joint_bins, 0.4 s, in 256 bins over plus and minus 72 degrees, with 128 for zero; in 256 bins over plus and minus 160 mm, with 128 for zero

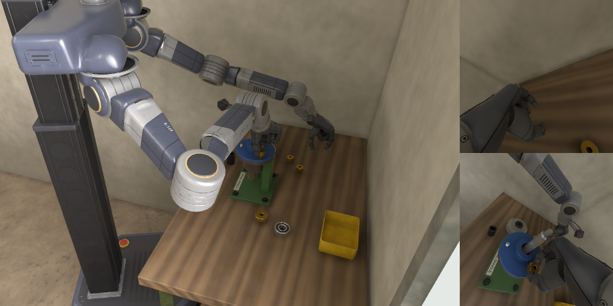R joints 49 74 -93 106 71 -55 5, 463 -81 186, 0 0 -100, 61 80 0, 9, tips 16 30 124, 15 62 126, 6 45 63, -10 43 56, -22 42 51. L joints 2 63 -60 33 30 -50 36, 720 73 77, 0 0 -100, -100 0 0, 21, tips 15 -21 124, 15 -73 126, 6 -43 74, -10 -40 66, -21 -39 59. Torso joints 582. Base. Camera 248 -970 821, 11 81 -58, 99 -12 2

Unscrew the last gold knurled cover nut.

128 128 128 128 128 128 128 32 126 101 139 123 157 142 128 128 128 128 128 128 128 128 128 128 128 128 128 128 128 128 57 128 128 128 128 128 128 128 128 128 128 128 128 128 128 128 128 128 128 128
